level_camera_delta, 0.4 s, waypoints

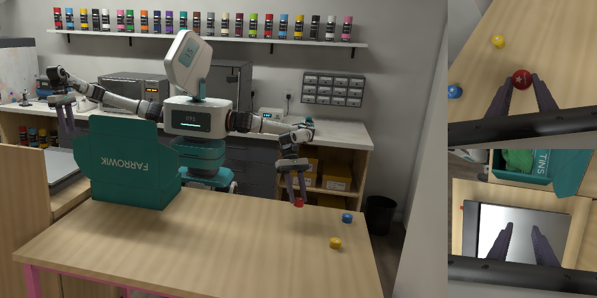R -690 465 1588, 14 99 -4, -26 0 -97, 40. L 323 637 1306, 15 80 -58, -97 0 -25, 40. Base. Camera 747, 1 32 95, 100 -4 0

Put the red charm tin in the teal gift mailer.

R500500500 L356467493500544500496 B500500500
